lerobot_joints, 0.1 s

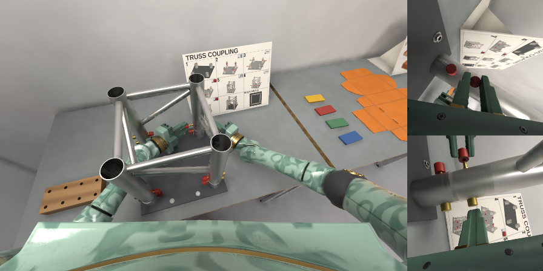R joints 37 24 -74 67 40 33 77, 542 -33 92, 71 71 0, -1 0 100, 0. L joints 8 15 -23 86 97 -23 34, 514 82 92, 74 -64 -18, 33 11 94, 17. Torso joints 392. Base. Head 0 57. Camera 118 0 635, 54 0 -84, 0 -100 0
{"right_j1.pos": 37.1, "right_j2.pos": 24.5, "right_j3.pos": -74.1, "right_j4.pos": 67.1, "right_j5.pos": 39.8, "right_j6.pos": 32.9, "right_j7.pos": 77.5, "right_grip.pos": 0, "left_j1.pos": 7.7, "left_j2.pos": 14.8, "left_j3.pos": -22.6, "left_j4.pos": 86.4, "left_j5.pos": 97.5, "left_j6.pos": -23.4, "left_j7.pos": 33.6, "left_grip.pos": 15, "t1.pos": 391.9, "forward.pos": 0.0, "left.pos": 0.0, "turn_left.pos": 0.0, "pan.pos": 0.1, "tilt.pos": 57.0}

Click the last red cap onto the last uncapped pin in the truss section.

{"right_j1.pos": 36.6, "right_j2.pos": 23.6, "right_j3.pos": -73.6, "right_j4.pos": 67.1, "right_j5.pos": 40.1, "right_j6.pos": 32.2, "right_j7.pos": 76.6, "right_grip.pos": 0, "left_j1.pos": 8.1, "left_j2.pos": 14.2, "left_j3.pos": -23.2, "left_j4.pos": 86.0, "left_j5.pos": 96.4, "left_j6.pos": -22.8, "left_j7.pos": 34.1, "left_grip.pos": 0, "t1.pos": 391.9, "forward.pos": 0.1, "left.pos": 0.0, "turn_left.pos": 0.0, "pan.pos": 0.1, "tilt.pos": 57.0}
